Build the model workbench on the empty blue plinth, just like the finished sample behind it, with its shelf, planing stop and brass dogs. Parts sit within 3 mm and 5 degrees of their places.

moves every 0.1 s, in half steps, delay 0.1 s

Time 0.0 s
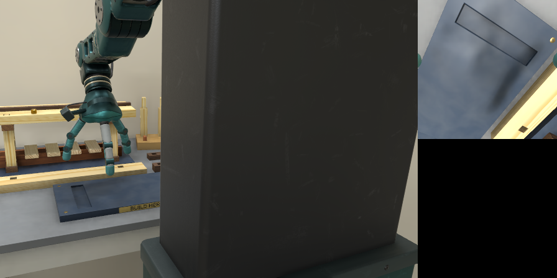C518 R441585476500600500456500590148t500416653i573542653m427542653e463503438

hold
R494502503504494502500t500506500i495497500m505497500
R483504508510482505500t500512500i490494500m510494500
R471506507512464505500t500511500i490494500m510494500
R462504500513448505500t500509500i491495500m509495500
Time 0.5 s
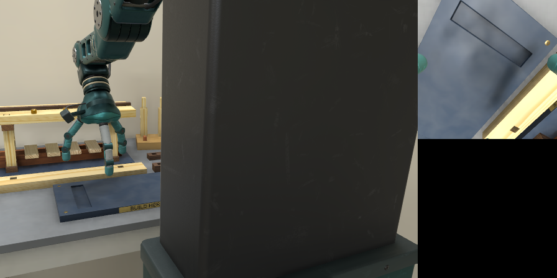C518 R438586477497600505445494583130t500426653i564537653m436537653e462505436

R457502489514434503500t500506500i491495500m509495500
R458500479512424501500t500505500i491495500m509495500
R461496472508420497500t500505500i491495500m509495500
R466496464505420494500t500507500i491495500m509495500
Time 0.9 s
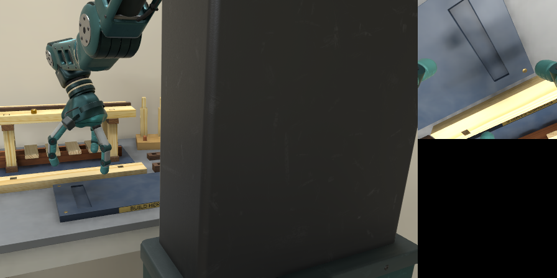C518 R429586474492599510411488544110t500434653i554531653m446531653e458513425

R472494457501424492500t500508500i491495500m510495500
R477492449497426488500t500508500i490494500m510494500
R482490444495428487500t500508500i490494500m510494500
R486492442493432487500t500508500i490494500m510494500
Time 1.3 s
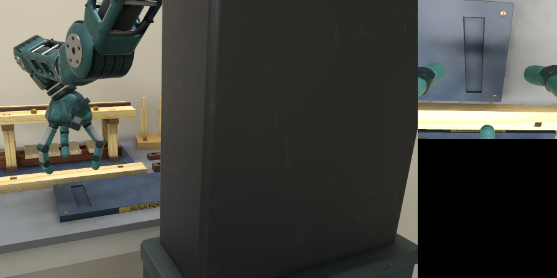C518 R424584464495600504400495491087t500443653i543525653m458524653e457520414

R486494444493432489500t500508500i490494500m510494500
R479494451495430493500t500508500i495497500m505497500
R474496459498428496500t500511500i495497500m505497500
R470496463500426498500t500512500i496498500m504498500
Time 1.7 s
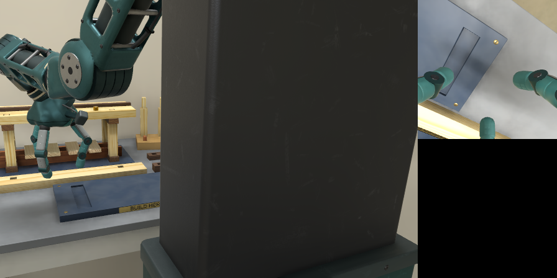C518 R420583453500600500417500444067t500454653i534520653m466520653e459526404

R470498465500428500500t500501499i497498499m503498499
R473498469500434500500t500508498i487492496m513492496
R478498478500448500500t500504500i499499500m501500500
R486498484500464502500t500509499i492495498m508495498
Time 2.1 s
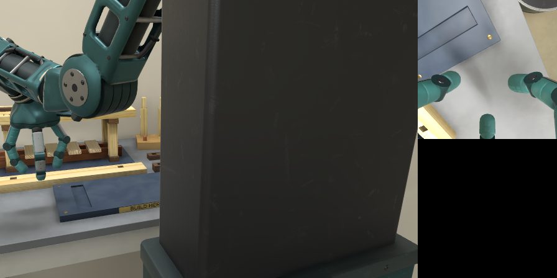C518 R415582447501600500451501413047t500463652i525515651m475515651e462530397

R493500491500480502500t500517495i484491493m516491493
Rt500500501i504502501m496502501
hold
Rt500491503
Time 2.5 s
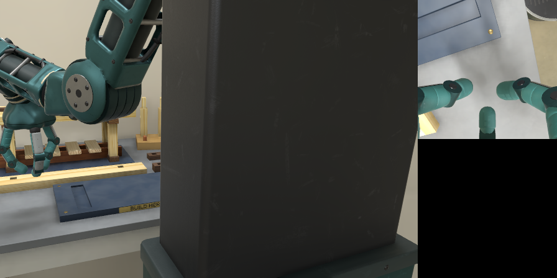C518 R414582446500600500459500409042t500468652i525514651m476514651e463531396

R500500500
hold
B500500498
B500500491
B500500481
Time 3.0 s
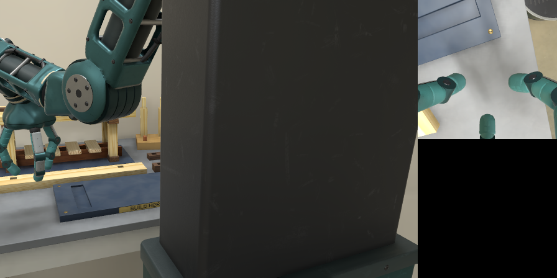C518 R414582446500600500459500409053t500465653i530517653m470517653e463531396

B500500470
R502500502 B500500461
B500500453
B500500446
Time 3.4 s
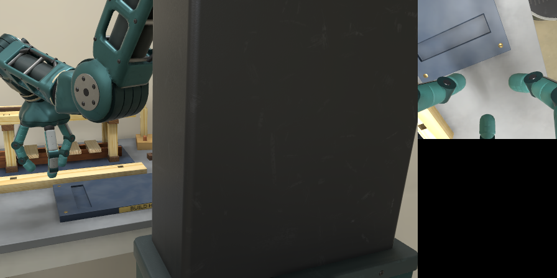C518 R422582454500600500450500413053t500465653i530517653m470517653e468531401

B500500439
B500500432
R502500500 B500500426
B500500422
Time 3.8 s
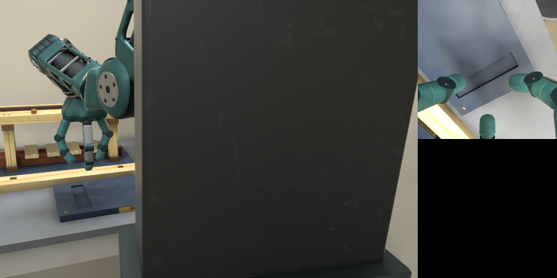C518 R441583468500600500435500424053t500465653i530517653m470517653e477531407

R502500502 B500500419
B500500416
B500500415
B500500414
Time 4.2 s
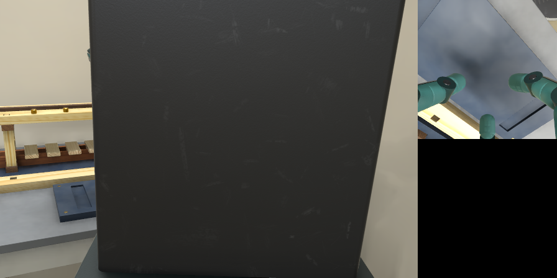C518 R469583480500600500419500441053t500465653i530517653m470517653e489531413

B500500415
B500500417
B500500420
B500500424
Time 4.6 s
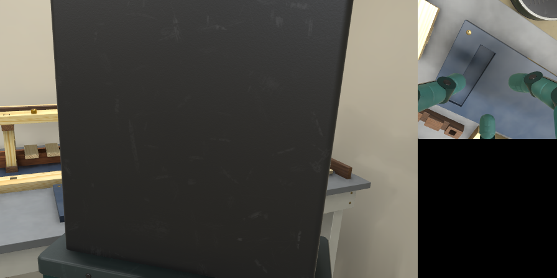C518 R500583486500600500407500462053t500465653i530517653m470517653e503531415

B500500430
B500500437
B500500443
B500500451
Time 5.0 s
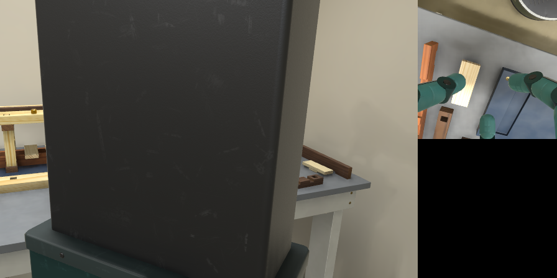C518 R525583484500600500402500481053t500465653i530517653m470517653e514531415

R497500500 B500500459
B500500469
B500500478
B500500488
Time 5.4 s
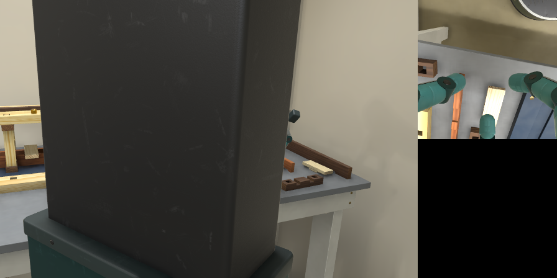C518 R539583481500600500400500492053t500465653i530517653m470517653e519531414

R497498501 B502500496
B509500500
B521500501
B533500501
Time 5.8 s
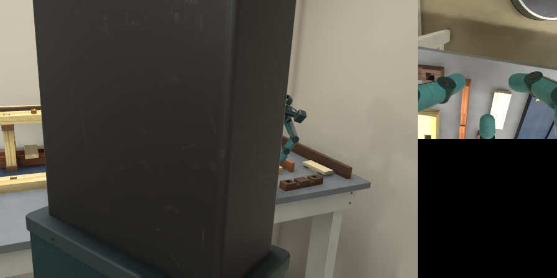C518 R541582482500600501400500494053t500465653i530517653m470517653e522531417

B543500502
B552500502
B560500502
B565500501
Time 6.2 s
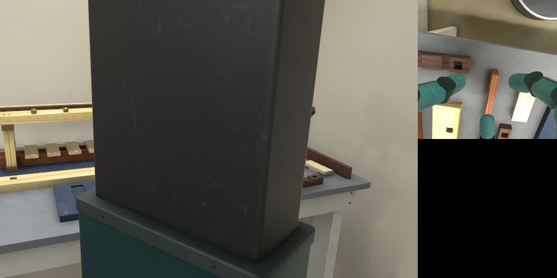C518 R552582498500600501400500493053t500465653i530517653m470517653e534531434

B568500501
B569500502
B568500502
B565500502
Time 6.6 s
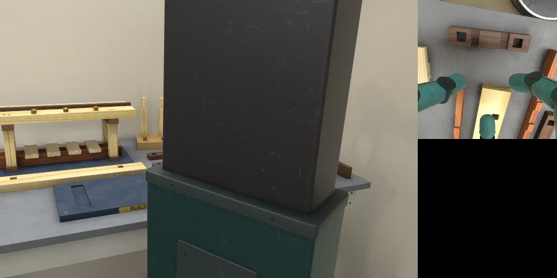C518 R568582521500600500400500493053t500465653i530517653m470517653e550531457

B560500501
B552500501
R498498496500500500500 B543500501
B533500501
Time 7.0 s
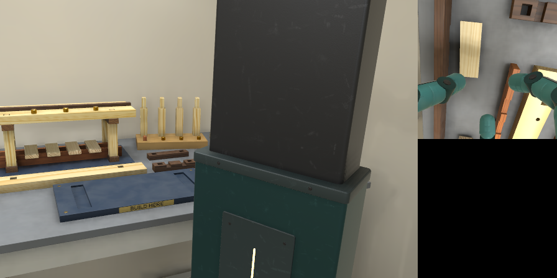C518 R582583541500600500400500493053t500465653i530517653m470517653e563531475

B522500500
B510500500
B502500505
B499500514
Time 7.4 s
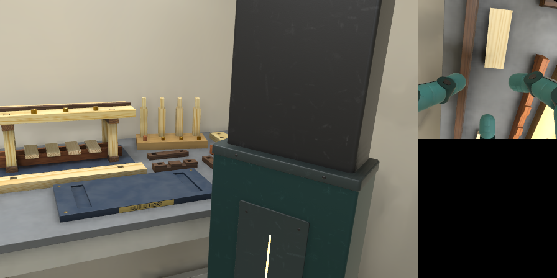C518 R586583548500600500400500492053t500465653i530517653m470517653e566531480

B499500526
R499500502 B499500537
R499502504 B500500548
B500500558
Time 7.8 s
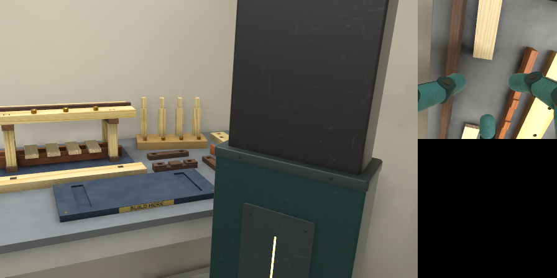C518 R575582549500600500401500484053t500465653i530517653m470517653e560531481

R497500500 B500500565
B500500571
B500500577
B500500581
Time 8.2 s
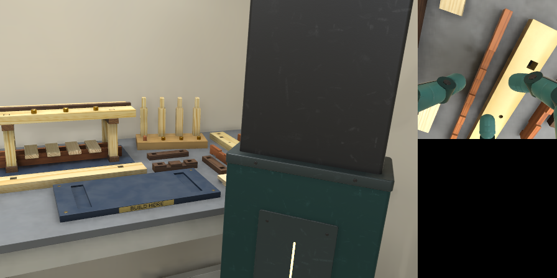C518 R550582551500600500406500466053t500465653i530517653m470517653e548531481

B500500583
B500500582
B500500581
R499500498 B500500579
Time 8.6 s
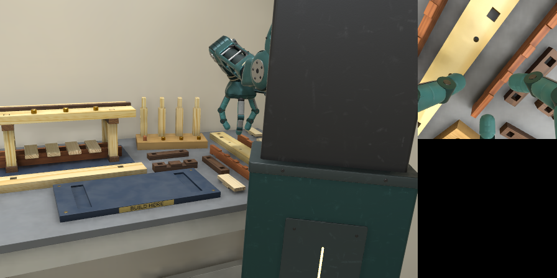C518 R520582547500600500417500444053t500465653i530517653m470517653e535531478

B500500574
B500500567
B500500559
R502500501 B500500550
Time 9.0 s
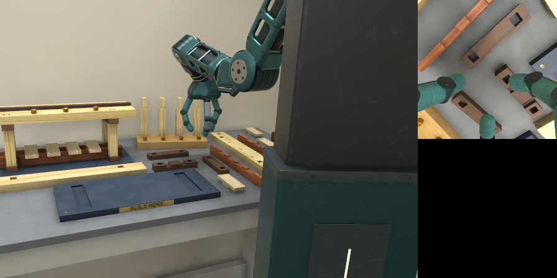C518 R495582537500600500430500428053t500465653i530517653m470517653e524531474

B500500540
B500500530
B500500519
R502500502
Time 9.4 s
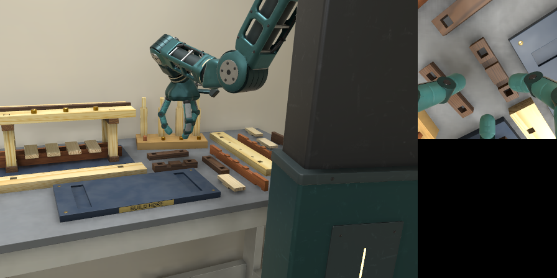C518 R483582531500600500439500421053t500465653i530517653m470517653e520531471

hold
hold
hold
hold
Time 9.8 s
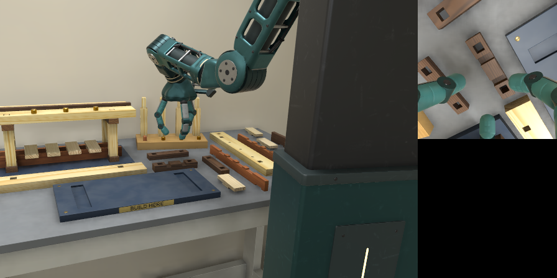C518 R483583530500600500439500421053t500465653i530517653m470517653e520531471

hold
R498512500
R496526500
R492542499500498500500
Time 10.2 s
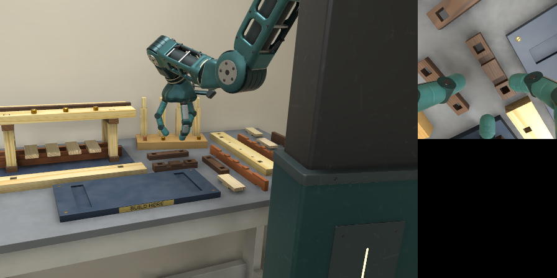C518 R483585530500600500439500421053t500465653i530517653m470517653e520531471

R490548499
R492544499
R494530499
R496514499
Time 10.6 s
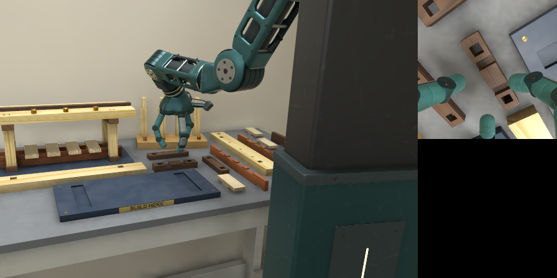C518 R481594530500600500440500420053t500465653i530517653m470517653e519530471

R498504500
hold
hold
R500514500
R500528500
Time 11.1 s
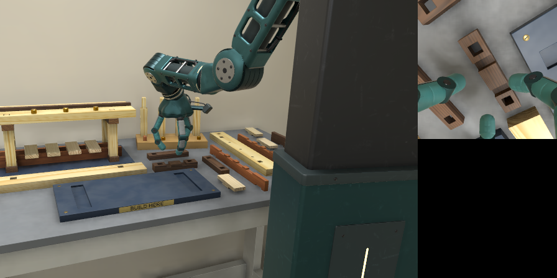C518 R481594530500600500440500420053t500465653i530517653m470517653e518530471

R500538498
R500542498
R500538500
R500528500t500503500i497499500m503499500
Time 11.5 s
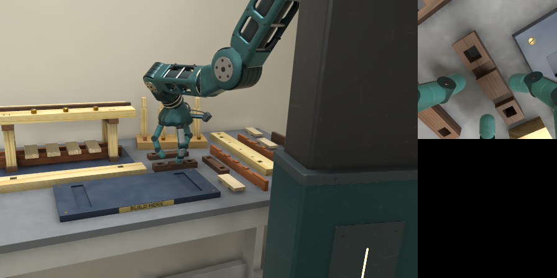C518 R481604530500600500440500420053t500465653i530517653m470517653e517529473

R500516500t500509500i493496500m507496500
Rt500512500i490494500m511494500
Rt500512500i489494500m511494500
Rt500512500i489494500m511494500
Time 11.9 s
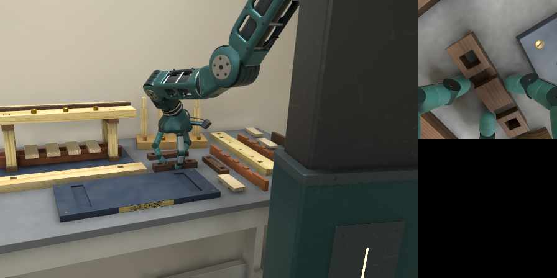C518 R481606530500600500440500420037t500474653i524514653m477513653e516528473

Rt500502499i496498498m502499499
Rt500504497i491495495m506497496
Rt500507495i487492492m510494493
hold
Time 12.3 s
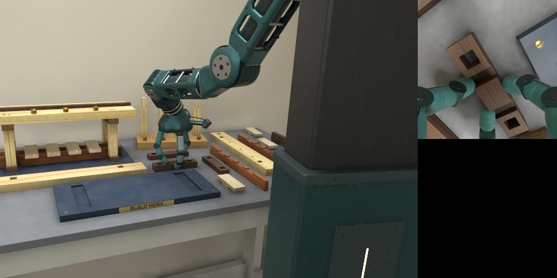C518 R481606530500600500440500420034t500476653i524514653m479512653e516528473

Rm509495496
Ri488493495
hold
hold
R498482500
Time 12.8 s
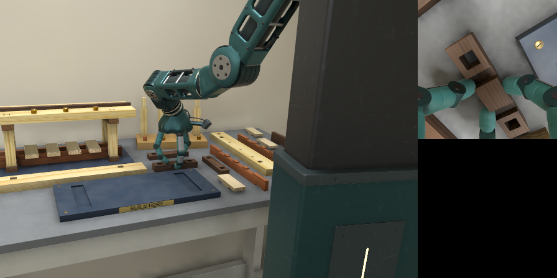C518 R481606530500600500440500420033t500476652i524514653m480512652e516528473

R498462498500496500500
R488446485500488500500
R474442467500476500500
R452456441500458500500
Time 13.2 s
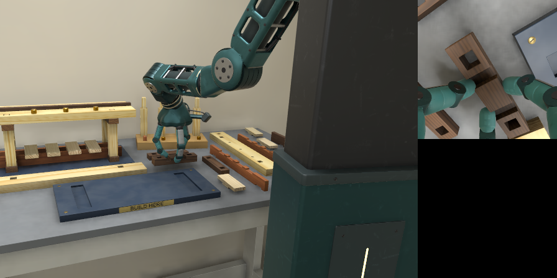C518 R479597528500600500444500417033t500476652i524514653m480512652e519531469

R434476420500442500500
R424492405500434498500
R419498399500430500500m509496497
R419502401498428500500m509497497
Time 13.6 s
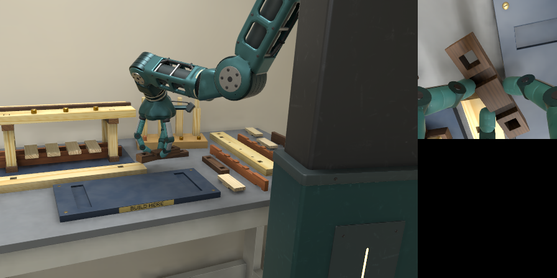C518 R465593511501600501483501402033t500476652i524514653m480512652e519534459

R421504399498426500500m509497496
R419502401500428500500m509497496
R419502399500428502500m509497496
R419502401498428502500m509497497
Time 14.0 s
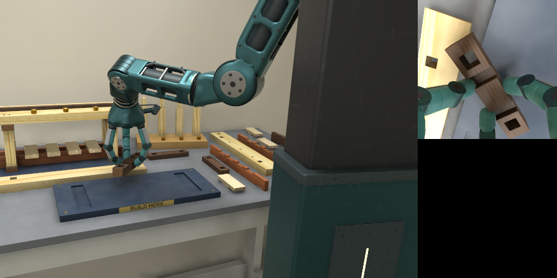C518 R448593490501600501535501406033t500476652i524514653m480512652e516534452

R421502403498430500500m509497497
R429502414498438500500m509497497
R443504429498450500500m509497496
R462514454498468502500m509497496
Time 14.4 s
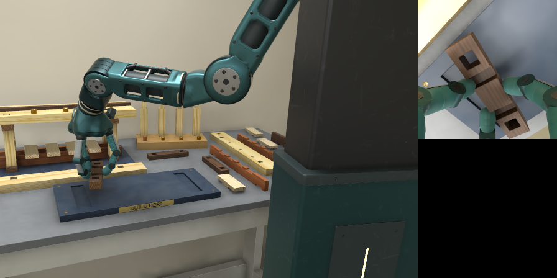C518 R433594471501600501574500433033t500476652i524514653m480512652e510531448

R479524478498482502500m509497496
R495528493i488492495m509497497
R500524498m509498497
R500514500m509498497
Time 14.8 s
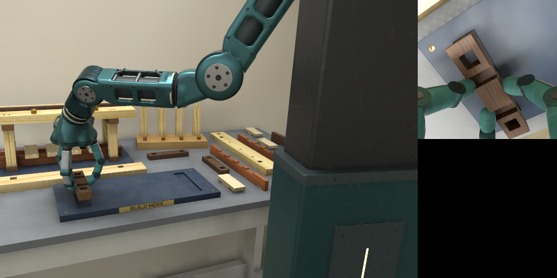C518 R429598467501600501581500442033t500476652i524514653m480512652e508530448

Rm509498497
Rm509498497
Rm509498497
Rm509498497
R502504502m509498497
